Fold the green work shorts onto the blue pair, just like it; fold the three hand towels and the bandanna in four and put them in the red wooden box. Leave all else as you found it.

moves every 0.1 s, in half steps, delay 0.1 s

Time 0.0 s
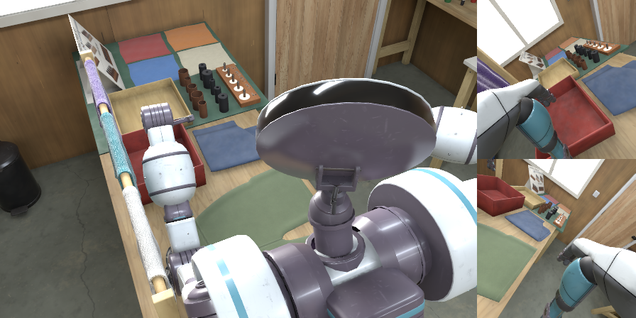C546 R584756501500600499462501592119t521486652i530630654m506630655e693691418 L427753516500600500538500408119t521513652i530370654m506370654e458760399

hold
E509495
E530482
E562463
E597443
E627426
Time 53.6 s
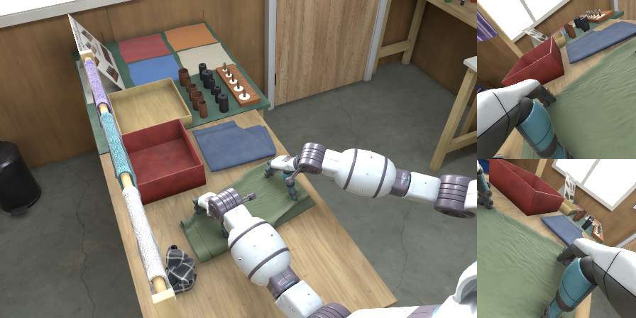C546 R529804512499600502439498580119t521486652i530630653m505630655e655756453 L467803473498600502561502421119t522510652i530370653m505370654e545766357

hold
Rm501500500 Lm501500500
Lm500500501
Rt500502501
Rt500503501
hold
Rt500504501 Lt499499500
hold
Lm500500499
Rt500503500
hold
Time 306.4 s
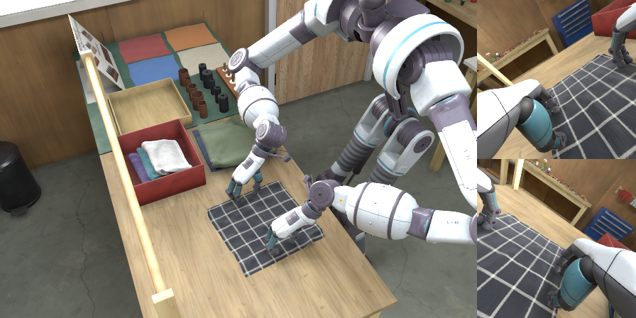C546 R498802500499600496414497449046t521525653i530591655m506591654e500748631 L526802447496600502591503542046t521475653i530409655m505409655e648720396

R500506500 L500506500
R500508500 L500508500
R500506500 L500506500
R500506500 L500506500
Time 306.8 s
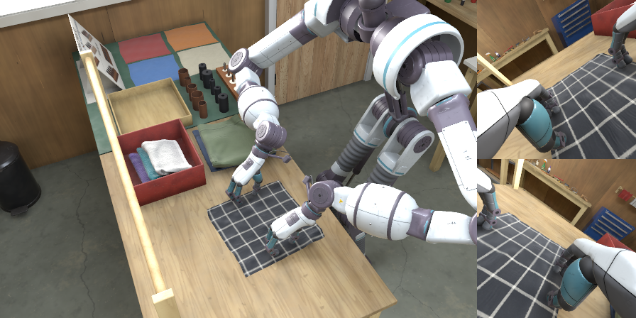C546 R498804500499600496414497449046t521525653i530591655m506591654e501749631 L526803447496600502591503542046t521475653i530409655m505409655e648721397

R500506500 L500506500
R500508500 L500508500
R501508498 L500508500
R500508500
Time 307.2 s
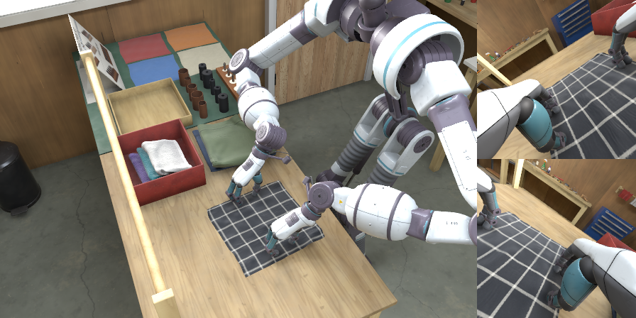C546 R498804500499600496414497449046t521525653i530591655m506591654e501749631 L526803447496600502591503541046t521475653i530409655m505409655e648721397

R500508500
L498506499500500500500
R500508500500500500500
hold
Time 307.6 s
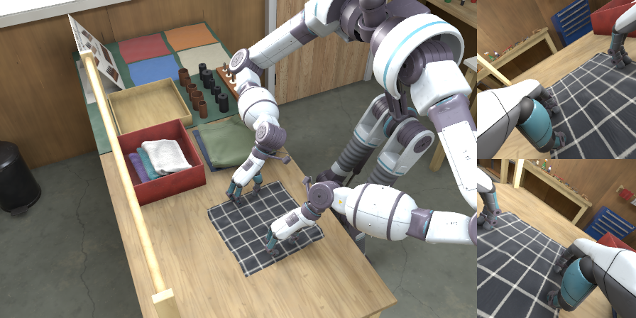C546 R498805500500600496414498449046t521525653i530591655m506591654e501749631 L526803447497600503591502541046t521475653i530409655m505409655e647721397

Rt501499500
hold
Rt501503500i500496500m500497500 Lt501497500i500503500m500504500
Rt501504500i500494500m500495500 Lt501495500i500505500m500505500
R500506500i500494500 Li500505500m500505500
Rt501504500i500494500m500495500 L499506497i500505500m500505500
